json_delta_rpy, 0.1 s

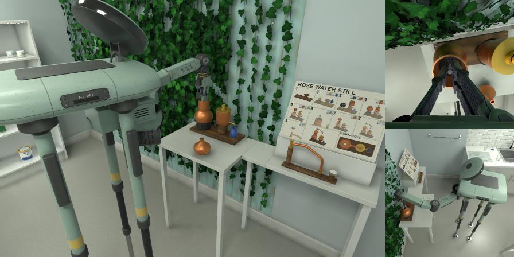R 775 308 218, 5 1 -100, 8 -100 0, 11. Base. Camera -147 -845 724, 53 73 -44, 81 -59 -2

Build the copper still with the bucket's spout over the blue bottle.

{"arm": {"position": {"x": 0.0, "y": 0.1, "z": 0.3}, "grip": 0.18}}
